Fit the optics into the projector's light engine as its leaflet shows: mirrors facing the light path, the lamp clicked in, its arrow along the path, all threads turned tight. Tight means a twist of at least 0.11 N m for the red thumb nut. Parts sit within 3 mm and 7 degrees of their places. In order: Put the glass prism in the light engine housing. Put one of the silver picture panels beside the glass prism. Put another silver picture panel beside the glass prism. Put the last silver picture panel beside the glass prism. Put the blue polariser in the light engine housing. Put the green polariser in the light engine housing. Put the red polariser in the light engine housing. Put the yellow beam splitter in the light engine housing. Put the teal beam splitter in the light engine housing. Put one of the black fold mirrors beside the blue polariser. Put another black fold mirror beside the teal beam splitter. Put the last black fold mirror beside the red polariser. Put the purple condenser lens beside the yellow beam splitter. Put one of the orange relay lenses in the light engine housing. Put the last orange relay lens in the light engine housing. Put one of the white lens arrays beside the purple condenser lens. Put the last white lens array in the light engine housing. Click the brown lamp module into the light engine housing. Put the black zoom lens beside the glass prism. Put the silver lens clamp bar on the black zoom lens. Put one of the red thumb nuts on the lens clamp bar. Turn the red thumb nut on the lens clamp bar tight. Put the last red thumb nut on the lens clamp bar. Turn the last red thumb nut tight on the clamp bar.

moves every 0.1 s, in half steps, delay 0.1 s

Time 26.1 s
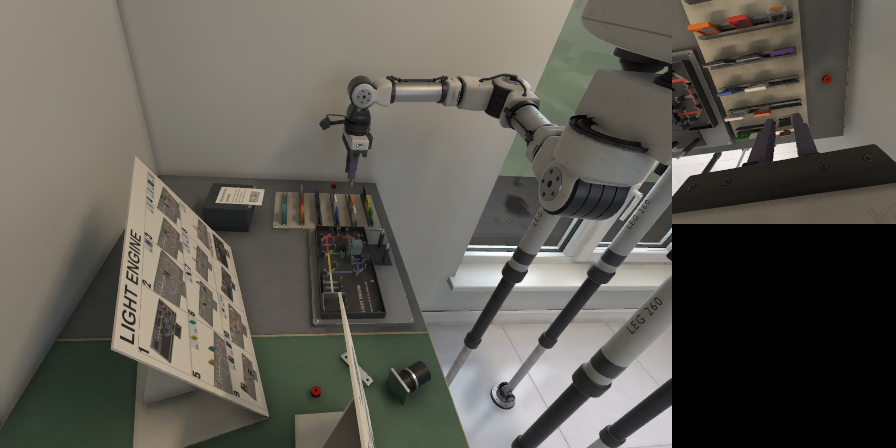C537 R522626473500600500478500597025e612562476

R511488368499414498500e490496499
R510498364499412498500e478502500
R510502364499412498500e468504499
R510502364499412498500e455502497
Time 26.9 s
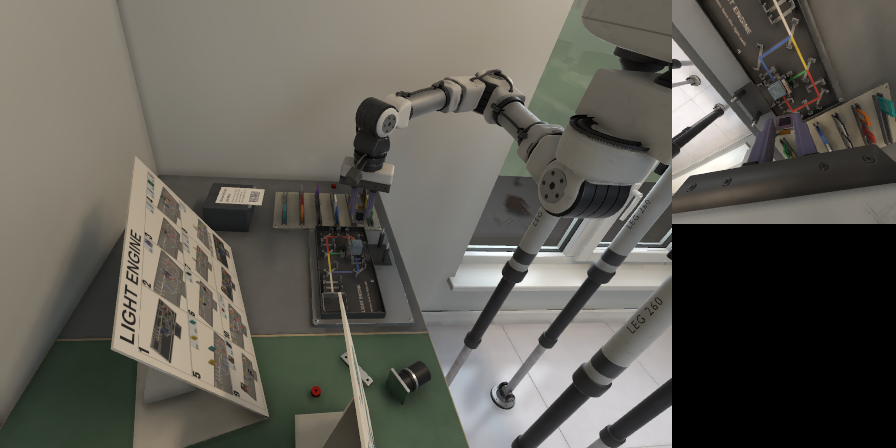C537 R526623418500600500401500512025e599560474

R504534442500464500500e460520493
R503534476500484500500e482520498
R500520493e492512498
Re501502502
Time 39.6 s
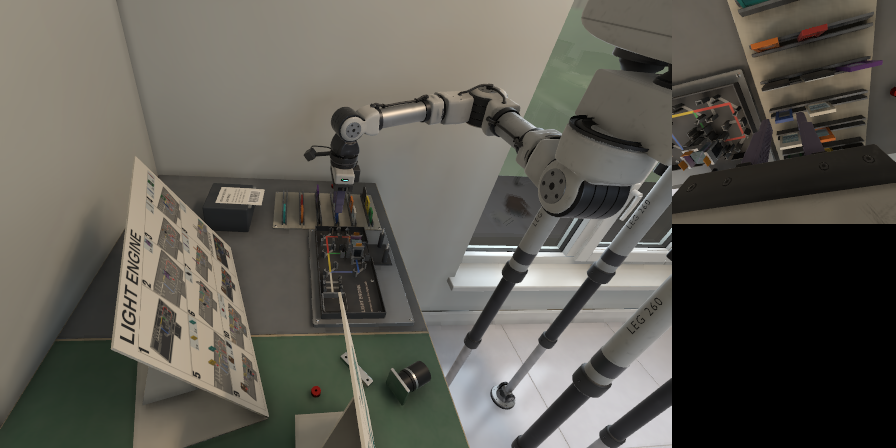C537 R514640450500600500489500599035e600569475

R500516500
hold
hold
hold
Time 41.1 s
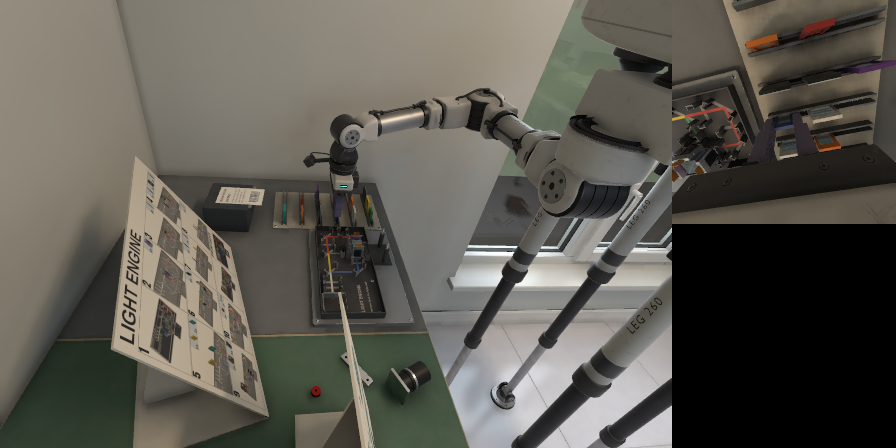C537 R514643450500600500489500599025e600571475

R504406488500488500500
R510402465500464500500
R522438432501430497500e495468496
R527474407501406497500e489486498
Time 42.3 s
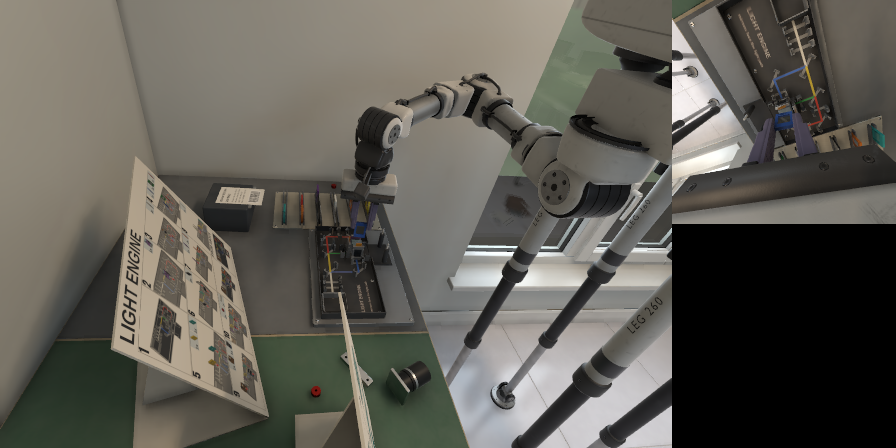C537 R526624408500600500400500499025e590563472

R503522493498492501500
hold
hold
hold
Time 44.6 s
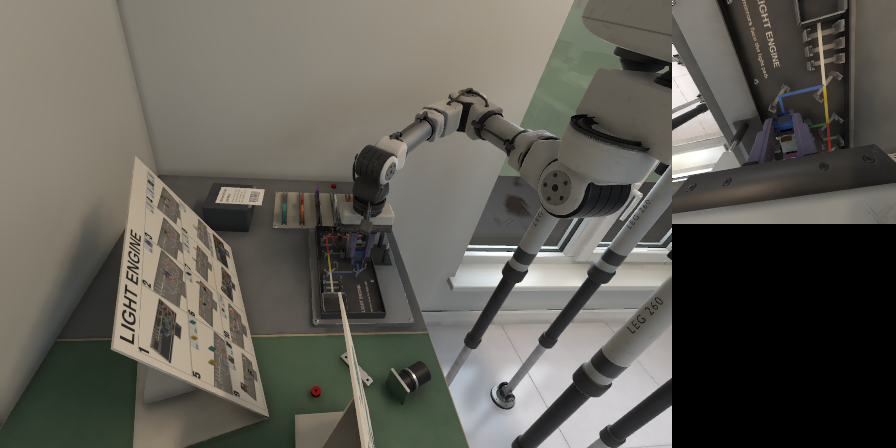C537 R527641405500600499401500490025e587572472

hold
hold
R501496502
R500480500
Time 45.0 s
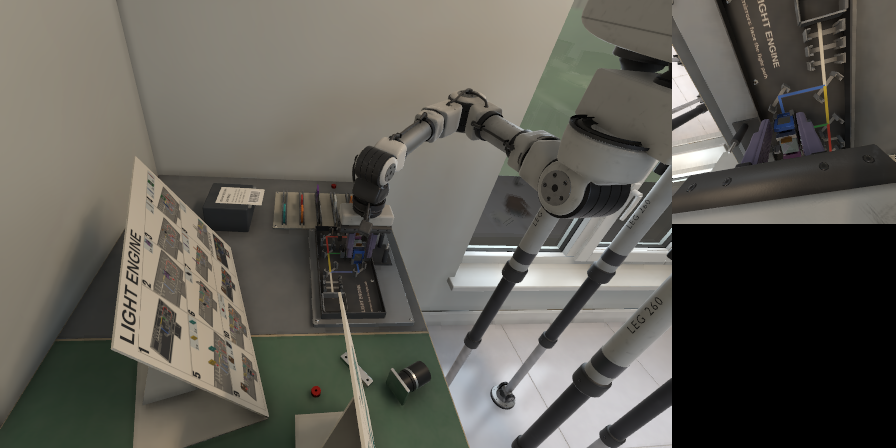C537 R527641405500600499401500490035e587572472

R501458504500502500500
R504442521500520500500
R510440544500542500500
R516460571500566500500e567472513
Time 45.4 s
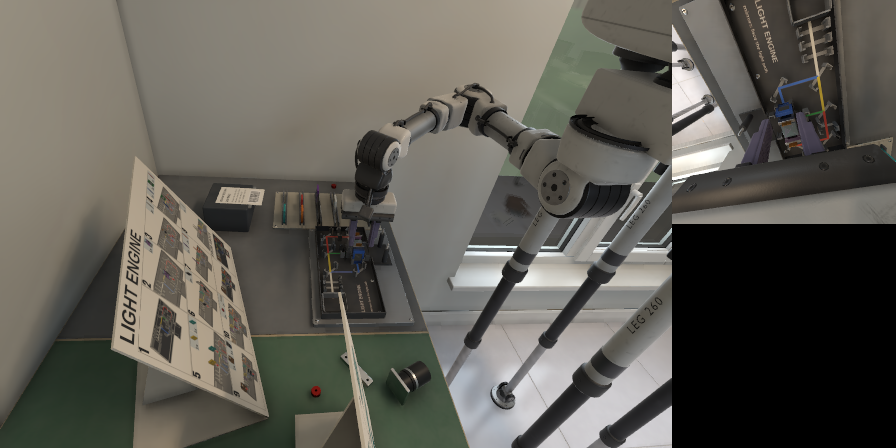C537 R528632408500600500400500499035e590569473

R521484589500586500500e581480513
R524498602500596500500e590492512
R524502602500598500500e585500508
R523500603500598500500e576494502
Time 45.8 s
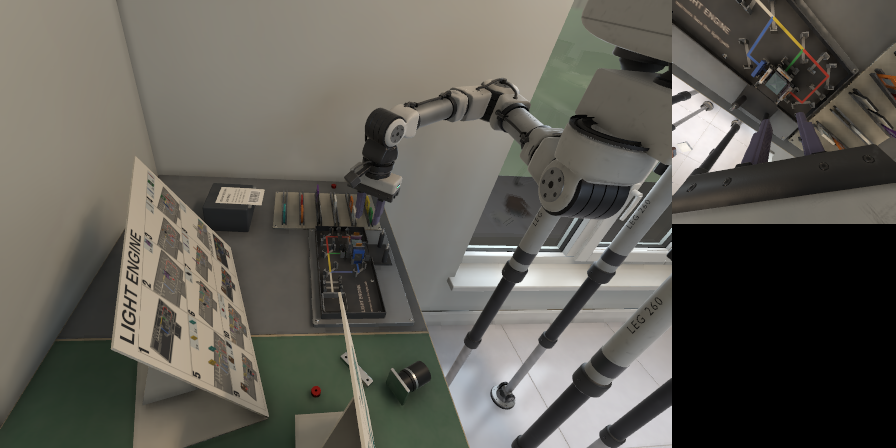C537 R532629427500600500417500557035e606565476

R523502600500596500500e572494500
R523510595500590500500e561502498
R520522585500580500500e548506497
R512536557500554500500e528514498
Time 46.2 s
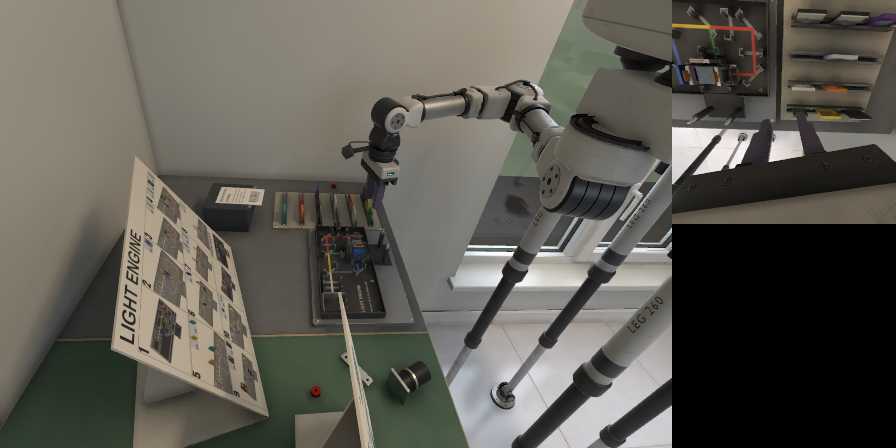C537 R536630447500600499470500595035e621565476

R504540528502528499500
R501530509
hold
hold
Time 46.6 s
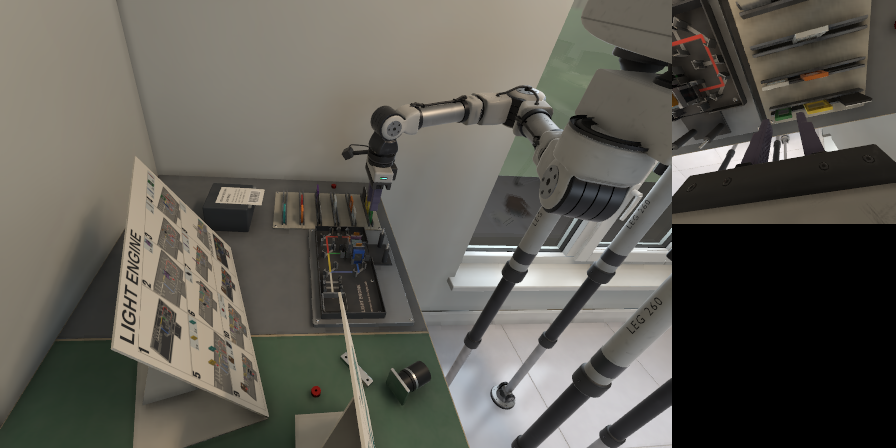C537 R538637453500600500489500599035e624568476

R500500500
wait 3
R501514497
R501528497
R501534497
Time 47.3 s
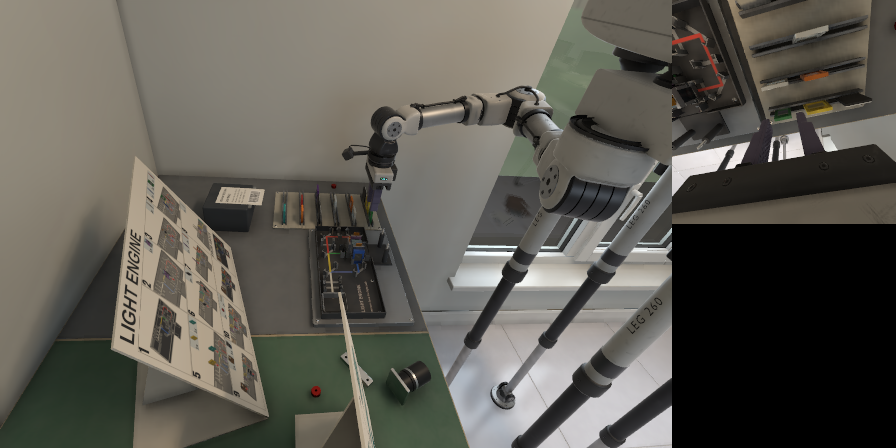C537 R538638453500600500489500599035e624568476

R500528500
R500516500
hold
hold
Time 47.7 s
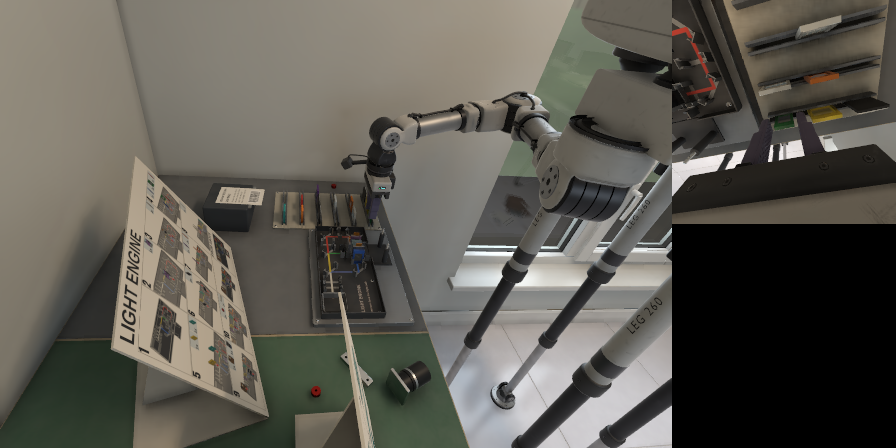C537 R538644452500600500489500599035e624571476

hold
R500500500500502500465
hold
hold
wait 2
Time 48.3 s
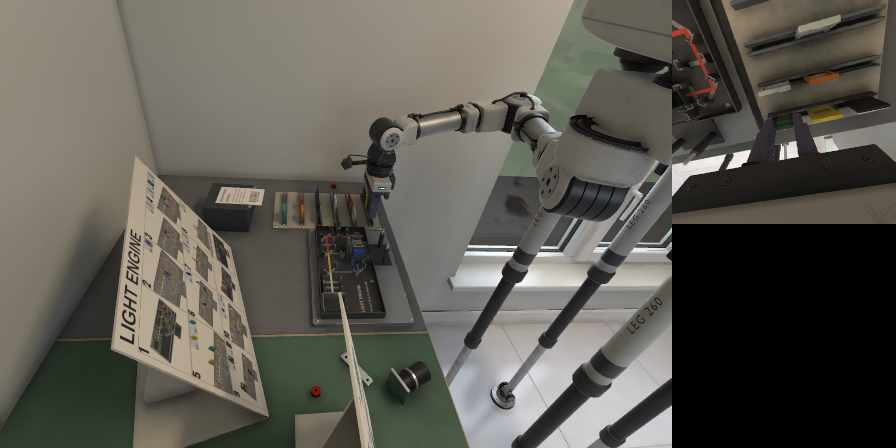C537 R538644452500600500489500599025e624572476

hold
R500488500
R500468500
R498438497e502466499
R493410490e496450498
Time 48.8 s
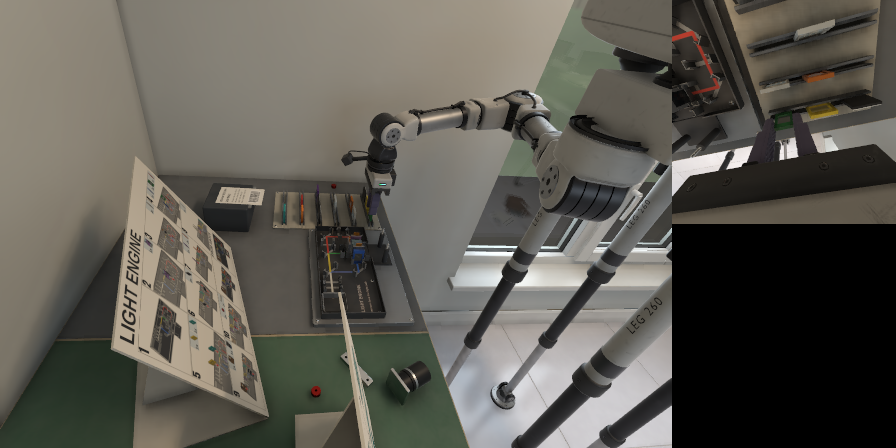C537 R538639452500600500490500599025e624570476

R480410463e473452499
R460436421e435464500
R442468392e403478499
R436488379e389488495
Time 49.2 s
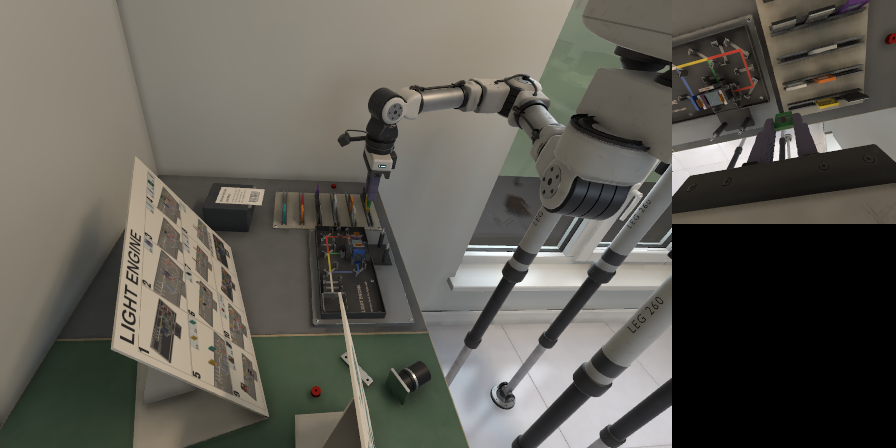C537 R532624442500600500489500599025e618561476

R439500382e383496487
R443508389498498501500e389502480
R454522413e409506479
R472534447
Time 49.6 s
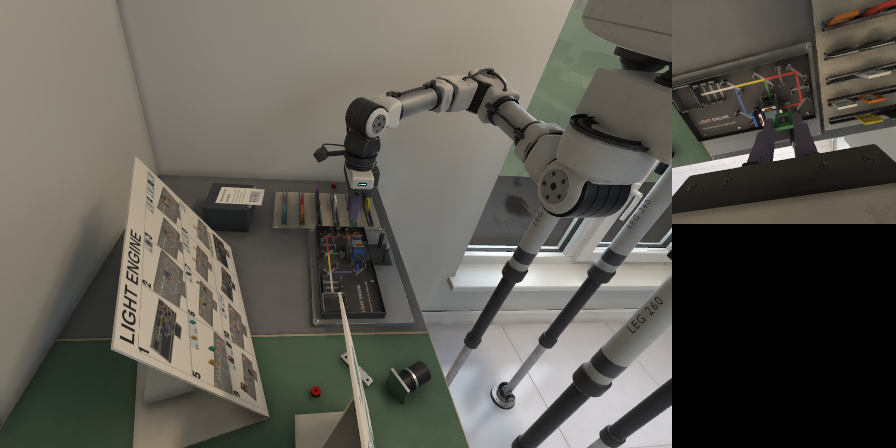C537 R520624418501600500489500599025e594560473

R487532477
R497520492
hold
hold
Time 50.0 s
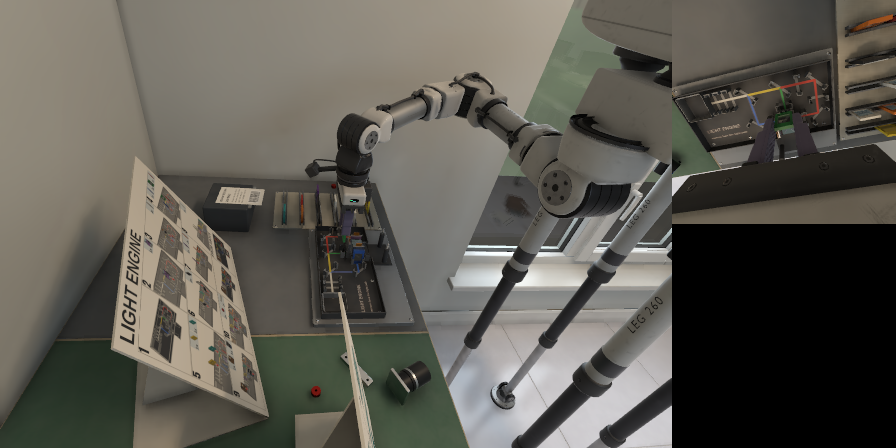C537 R517629413500600500489500599025e586562471

hold
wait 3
R501516502
R499532503
R501538502
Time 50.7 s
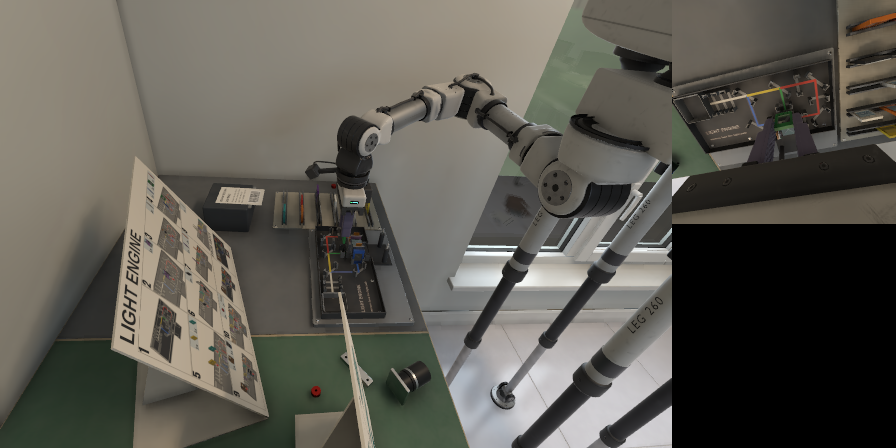C537 R518632413500600500489500599025e586563471

R501534502
R500528500
R500524500
R500524500
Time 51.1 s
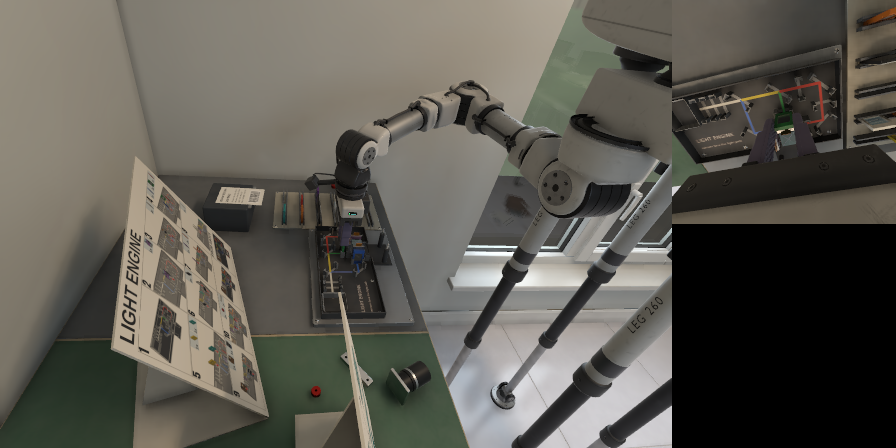C537 R518638414500600500489500599025e586567472

R501520502e496504498
R498512501
hold
hold
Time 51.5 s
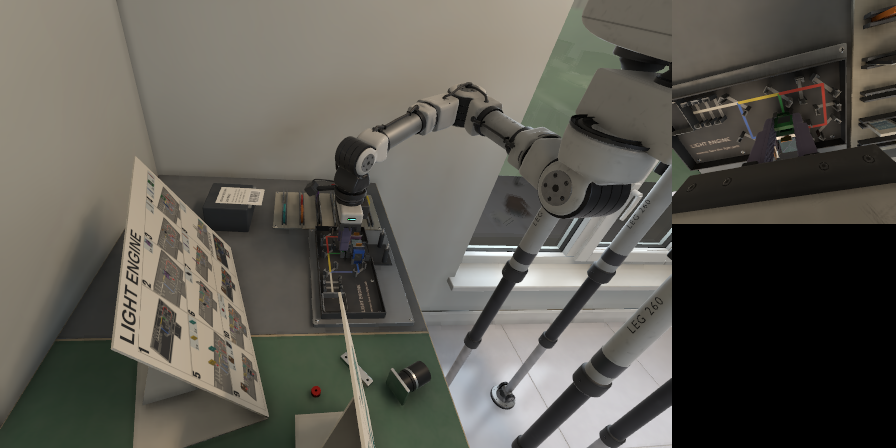C537 R518641414500600500489500599025e586568471

R500504500500500500510
hold
hold
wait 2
R500500500
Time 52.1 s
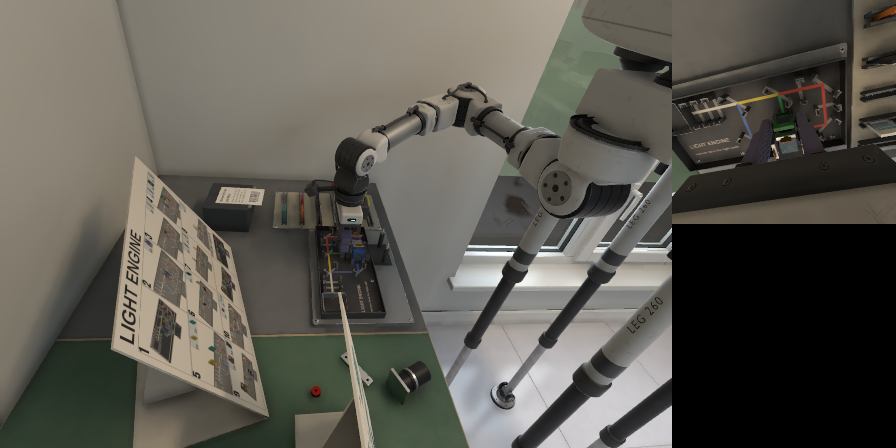C537 R518642414500600500489500599035e585568471

R500488500
R500470500
R494452509
R486438526
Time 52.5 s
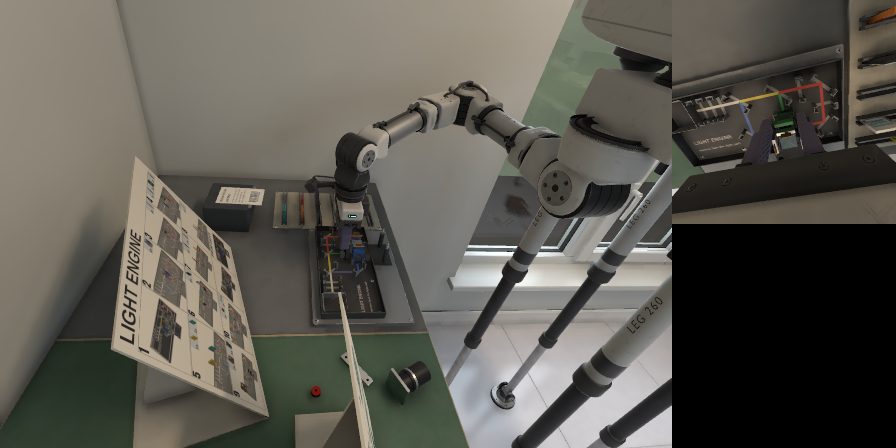C537 R518638414500600500489500599035e586567472

R468446553e510472501
R452470583e507482500
R438492601
R435500608
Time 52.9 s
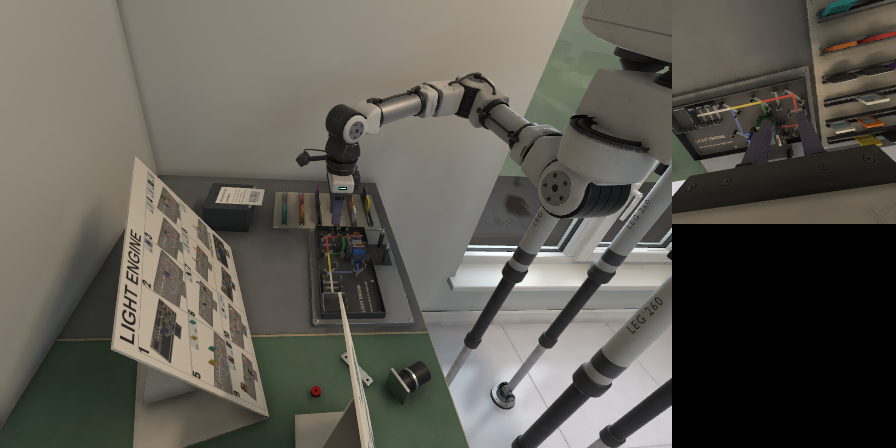C537 R510629426500600500489500599035e588562472

R435500608e482508495
R437500607e476504492
R438508601e469508489
R444520593
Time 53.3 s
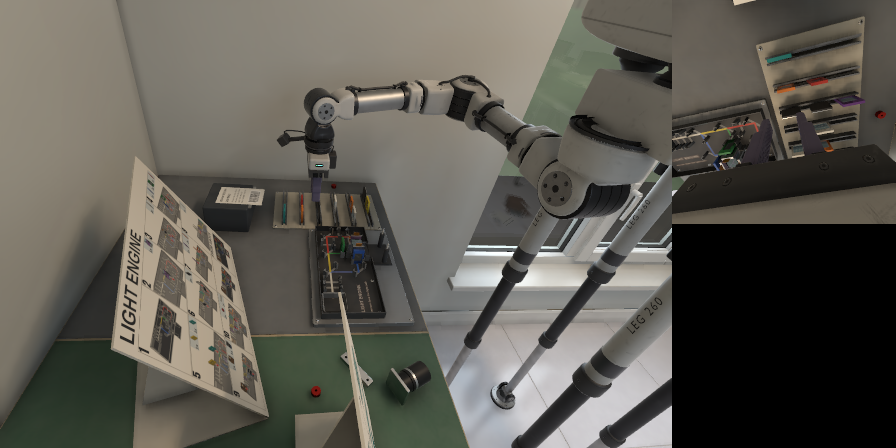C537 R497629448501600499489501599035e584564471

R457532569
R476540540
R488534515
R496520505
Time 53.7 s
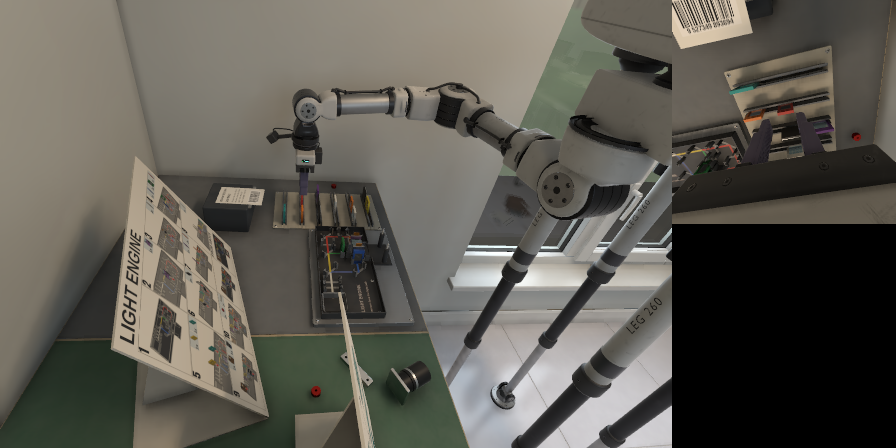C537 R489636461501600499489501599035e579569469

hold
R500502500
hold
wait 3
R500514500
